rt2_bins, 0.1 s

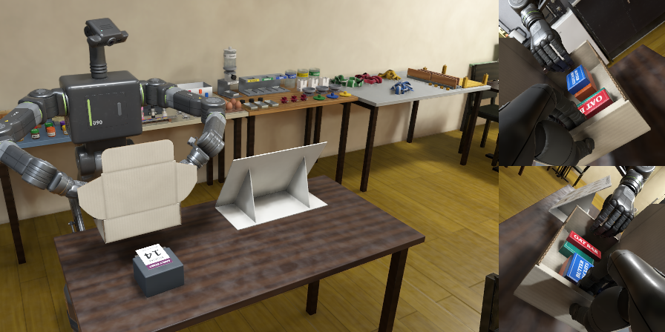R 587 -170 181, 0 21 -98, 1 98 21, 5, tips 15 36 124, 21 56 126, 5 57 125, -12 58 122, -28 60 109. L 587 66 183, 0 -21 -98, -1 98 -21, 5, tips 15 -36 124, 20 -55 125, 4 -56 126, -13 -58 121, -27 -60 109. Base. Camera 1869 -389 885, -79 47 -40, 50 87 3

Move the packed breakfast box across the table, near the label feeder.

0 128 128 128 128 128 128 255 128 128 128 128 128 128 128 128 128 128 128 128 128 128 128 128 128 128 128 128 128 255 128 128 128 128 128 128 128 128 128 128 128 128 128 128 128 121 116 128
